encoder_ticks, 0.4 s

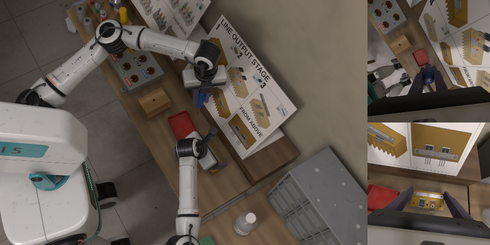R joints 70 9 -77 85 -137 82 60, 578 33 52, 49 11 -87, 21 -98 0, 101. L joints 108 25 -92 67 -77 102 124, 554 169 244, 0 0 -100, 99 -16 0, 27. Torso joints 304. Base. Camera 258 -380 1415, 17 38 -91, 95 -32 4
2839,2155,1175,3015,490,2980,2727,101,3277,2331,1004,2808,1167,3204,3457,27,304,0,0,2048

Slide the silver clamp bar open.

2836,2156,1173,3013,487,2976,2727,115,3278,2331,1004,2808,1167,3204,3458,0,304,0,0,2048
